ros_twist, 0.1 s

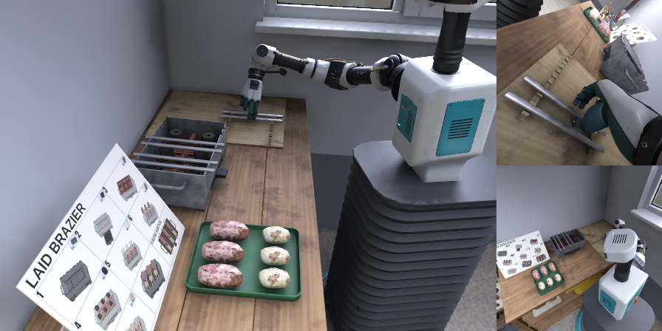R 435 -524 842, 14 -3 -99, 22 97 0, 21, tips 15 29 124, 24 65 126, 7 65 125, -10 40 66, -21 39 59. Base. Camera 638 867 1561, -12 -82 -57, -99 12 3

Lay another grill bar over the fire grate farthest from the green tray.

twist: {linear: {x: -0.004, y: 0.001, z: -0.031}, angular: {x: 0.00, y: 0.00, z: 0.00}}
gripper: {position: 0.022}
thumb: {thumb_x: 0.000, thumb_y: 0.000, thumb_z: 0.000}
index: {index_x: 0.000, index_y: 0.000, index_z: 0.000}
middle: {middle_x: 0.000, middle_y: 0.000, middle_z: 0.000}
ring: {ring_x: 0.000, ring_y: 0.000, ring_z: 0.000}
little: {little_x: 0.000, little_y: 0.000, little_z: 0.000}
cmd_vel: {linear: {x: 0.000, y: 0.000}, angular: {z: 0.00}}
